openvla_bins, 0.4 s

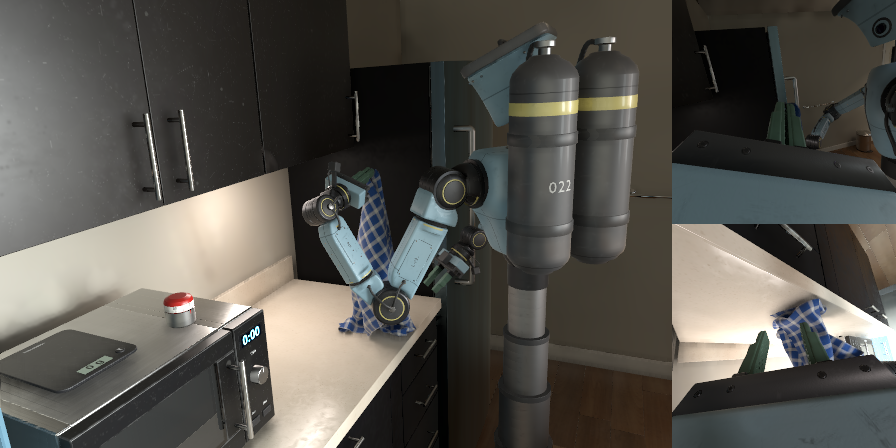R 314 200 1730, -66 75 0, 34 30 -89, 44. L 88 -139 1437, 61 -50 61, 79 42 -44, 2. Camera 1678, -7 -96 -26

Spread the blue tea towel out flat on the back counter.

128 132 129 128 128 128 102 128 127 128 128 128 128 6
